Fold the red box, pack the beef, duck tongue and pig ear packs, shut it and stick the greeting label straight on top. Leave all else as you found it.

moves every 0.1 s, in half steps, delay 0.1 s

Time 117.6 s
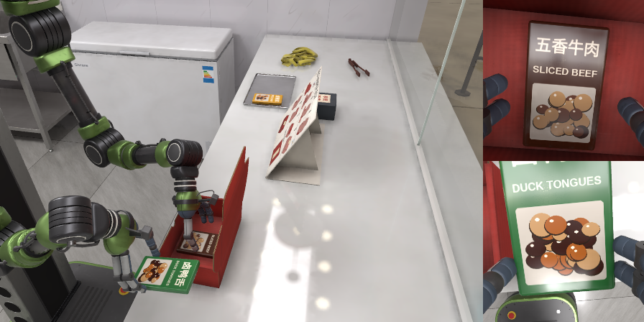C536 R443674388535593492477500403080t500452645i512549647m488549646e356673404 L468694439525597494477500403092t500556645i512446647m488446647e389668503

R509502544500500500500 L491392535496500488500
R521508587501500503500 L494418569497500491500
R531512622 L499446605498500492500
R537514641501500503500 L502466632
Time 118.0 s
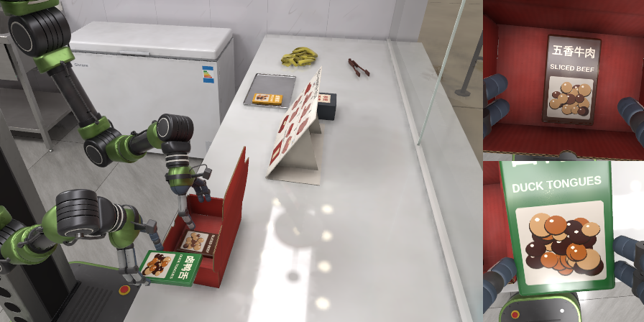C536 R446676398534594492477500403080t500452645i512549647m488549646e356673407 L467679447531595492477500403093t500556645i512446647m488446647e388669505

R537514648501500503500 L505480646501500496500
R538514651 L504484650499500497500
R536514650502500504500 L503486652499500497500
R537518646 L503486652499500497500
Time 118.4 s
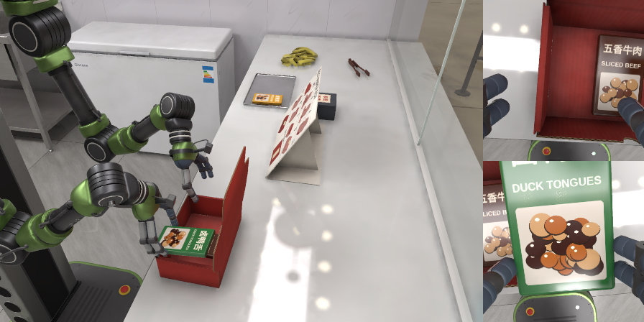C536 R452678422531595492476499403080t500452645i512549647m488549646e358673413 L468676470533594492476499403093t500556645i512446647m488446647e385671514

R532532631 L503486652501500496500
R528548608502498501500 L503486645
R519568571503498507500 L501490605
R514578536505500511500 L500494560501498498500
